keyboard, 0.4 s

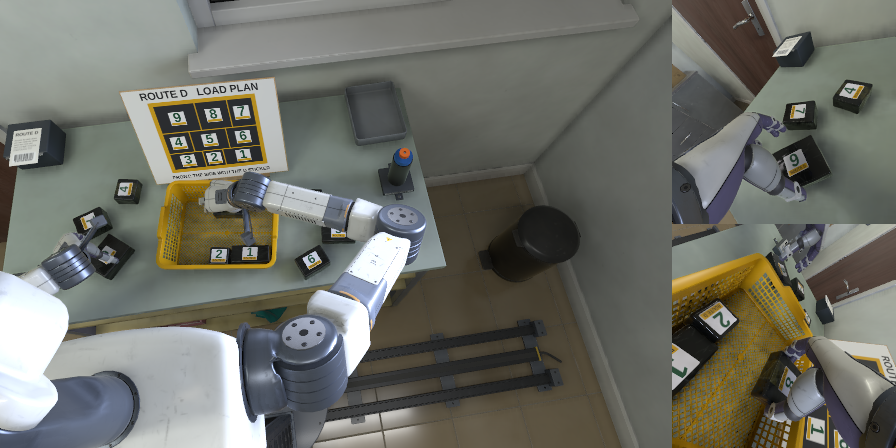R -276 974 421, 0 94 34, -100 0 -1, 73, tips 15 3 125, 24 91 126, 7 91 125, -10 43 56, -22 42 50. L -598 975 298, 9 98 15, 88 0 -48, 90, tips 15 6 124, 24 -99 125, 6 -99 125, -10 -40 66, -22 -39 59. Base. Camera 1052, 1 93 36, 100 -1 0

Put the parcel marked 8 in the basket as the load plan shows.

R> f34 w2 i1 x15 L> f36 x1
